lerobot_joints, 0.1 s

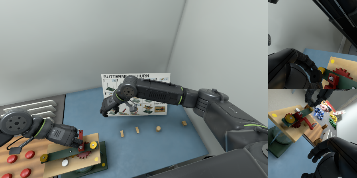R joints 48 30 -70 102 69 -58 -31, 431 17 252, 7 2 -100, -2 100 2, 31, tips 13 18 105, 20 61 106, 5 62 106, -9 33 56, -18 32 50. L joints 34 68 -55 126 99 -65 -80, 322 173 293, 13 -12 -98, 50 86 -4, 22, tips 13 -22 104, 20 -57 105, 5 -56 105, -9 -35 47, -18 -35 42. Torso joints 926. Base. Camera 126 -18 809, 60 -15 -79, -25 -97 0
{"right_j1.pos": 48.1, "right_j2.pos": 29.5, "right_j3.pos": -70.1, "right_j4.pos": 102.2, "right_j5.pos": 69.1, "right_j6.pos": -58.4, "right_j7.pos": -31.2, "right_grip.pos": 39, "right_thumb_x.pos": 12.5, "right_thumb_y.pos": 17.6, "right_thumb_z.pos": 104.6, "right_index_x.pos": 20.1, "right_index_y.pos": 61.4, "right_index_z.pos": 105.5, "right_middle_x.pos": 5.0, "right_middle_y.pos": 61.7, "right_middle_z.pos": 105.9, "right_ring_x.pos": -8.5, "right_ring_y.pos": 33.3, "right_ring_z.pos": 55.6, "right_little_x.pos": -18.1, "right_little_y.pos": 32.4, "right_little_z.pos": 50.1, "left_j1.pos": 33.5, "left_j2.pos": 67.6, "left_j3.pos": -55.0, "left_j4.pos": 126.0, "left_j5.pos": 99.3, "left_j6.pos": -65.2, "left_j7.pos": -79.8, "left_grip.pos": 28, "left_thumb_x.pos": 12.8, "left_thumb_y.pos": -21.6, "left_thumb_z.pos": 104.1, "left_index_x.pos": 19.8, "left_index_y.pos": -57.2, "left_index_z.pos": 105.5, "left_middle_x.pos": 5.0, "left_middle_y.pos": -55.6, "left_middle_z.pos": 105.0, "left_ring_x.pos": -8.7, "left_ring_y.pos": -35.0, "left_ring_z.pos": 47.2, "left_little_x.pos": -18.3, "left_little_y.pos": -35.4, "left_little_z.pos": 42.5, "t1.pos": 925.6, "forward.pos": 0.0, "left.pos": 0.0, "turn_left.pos": 0.0}

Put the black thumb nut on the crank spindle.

{"right_j1.pos": 48.1, "right_j2.pos": 29.5, "right_j3.pos": -70.1, "right_j4.pos": 102.2, "right_j5.pos": 69.1, "right_j6.pos": -58.3, "right_j7.pos": -31.2, "right_grip.pos": 39, "right_thumb_x.pos": 12.6, "right_thumb_y.pos": 16.8, "right_thumb_z.pos": 104.6, "right_index_x.pos": 20.1, "right_index_y.pos": 61.5, "right_index_z.pos": 105.5, "right_middle_x.pos": 4.9, "right_middle_y.pos": 62.0, "right_middle_z.pos": 105.8, "right_ring_x.pos": -8.6, "right_ring_y.pos": 33.4, "right_ring_z.pos": 55.6, "right_little_x.pos": -17.8, "right_little_y.pos": 32.3, "right_little_z.pos": 50.0, "left_j1.pos": 31.3, "left_j2.pos": 66.7, "left_j3.pos": -56.3, "left_j4.pos": 124.8, "left_j5.pos": 97.2, "left_j6.pos": -63.1, "left_j7.pos": -81.3, "left_grip.pos": 9, "left_thumb_x.pos": 13.7, "left_thumb_y.pos": -32.6, "left_thumb_z.pos": 101.3, "left_index_x.pos": 18.9, "left_index_y.pos": -50.7, "left_index_z.pos": 104.0, "left_middle_x.pos": 4.9, "left_middle_y.pos": -50.5, "left_middle_z.pos": 103.0, "left_ring_x.pos": -8.9, "left_ring_y.pos": -35.2, "left_ring_z.pos": 47.2, "left_little_x.pos": -18.0, "left_little_y.pos": -35.4, "left_little_z.pos": 42.3, "t1.pos": 925.6, "forward.pos": 0.0, "left.pos": -0.1, "turn_left.pos": 0.0}
